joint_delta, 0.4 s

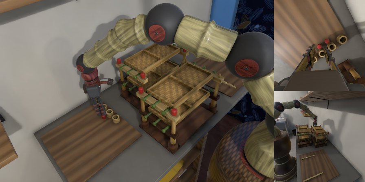R joints -19 41 26 60 0 54 -36, 719 239 78, -1 0 -100, 82 -58 -1, 32. Torso joints 242. Base. Camera 25 516 811, 60 -44 -67, -66 -74 -10

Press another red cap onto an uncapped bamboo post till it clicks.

R499504507501497481501500 B500500500
